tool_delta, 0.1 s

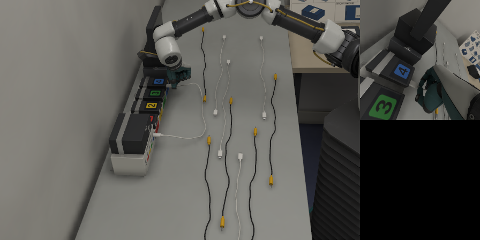R -89 927 1380, -1 100 -9, 25 9 96, 0, tips 17 39 106, 19 55 107, 6 43 68, -10 41 61, -21 39 55. Base. Camera 1815, -5 62 79, 100 8 0

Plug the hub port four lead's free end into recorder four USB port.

R499500500500500500510t501489502i499511501m500500502r500499505l500500504 B500500500
